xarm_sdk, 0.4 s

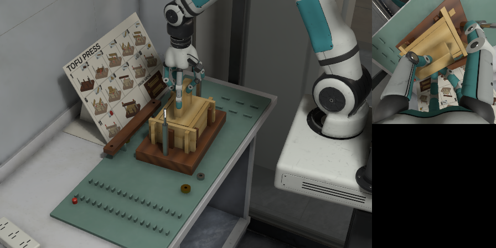R 530 -122 981, -3 1 -100, 100 -4 -3, 19, tips 0 -20 146, 89 -29 145, 9 14 145, -9 14 146, -89 -29 145. Base. Camera 10 1234 1960, 28 -74 -61, -94 -35 0
arm.set_servo_cartesian([530.2, -121.8, 980.7, -178.3, -0.6, 87.5])
arm.set_gripper_position(102)
arm.move_thumb(0.0, -19.6, 146.0)
arm.move_index(89.1, -28.8, 144.9)
arm.move_middle(9.1, 13.8, 145.3)
arm.move_ring(-8.9, 13.9, 145.6)
arm.move_little(-89.1, -28.7, 144.7)
base.move(0.0, 0.0, 0.0)

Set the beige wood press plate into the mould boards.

arm.set_servo_cartesian([530.9, -121.7, 945.1, -178.3, -0.6, 87.5])
arm.set_gripper_position(24)
arm.move_thumb(0.0, 7.8, 126.9)
arm.move_index(88.9, -28.6, 145.0)
arm.move_middle(8.9, -8.2, 134.3)
arm.move_ring(-8.8, -9.1, 133.6)
base.move(-0.1, -0.2, 0.0)
